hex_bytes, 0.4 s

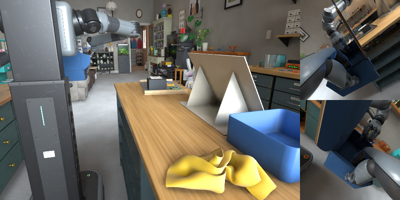R -487 183 1418, 0 100 0, -97 0 -25, 4, tips 16 38 124, 25 58 124, 6 58 124, -14 57 121. L -684 178 1363, 34 93 9, -90 36 -26, 5, tips 22 -25 125, 24 -49 120, 6 -45 74, -13 -40 67. Base. Camera 1096, 0 27 96, 100 1 0

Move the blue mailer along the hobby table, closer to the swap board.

8077FF802800800800FFF8008027F380080080080080C8048008008008057FA809800800800FEF8008008008008008008008008008008008007F4800737
